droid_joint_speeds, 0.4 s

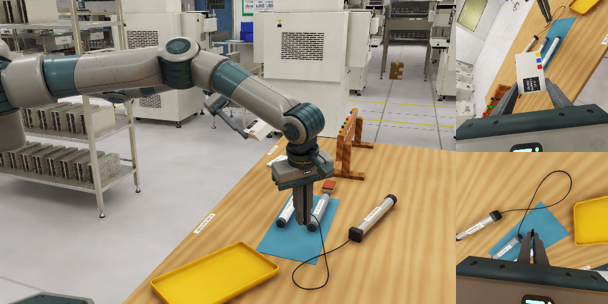R joints 99 23 116 57 80 76 30, 624 -701 79, 20 15 -97, -93 33 -14, 7. L joints 73 -10 -63 58 -115 51 -53, 752 -329 192, 33 -73 -59, -81 11 -58, 69. Torso joints 672. Camera 5 -1340 569, 51 79 -34, 84 -55 -2

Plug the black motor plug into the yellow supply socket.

[0.13, -0.02, 0.07, 0.21, -0.05, 0.13, -0.84, 1.00, -0.10, 0.04, 0.02, 0.11, 0.06, -0.13, -0.17, 0.54, 0.000]
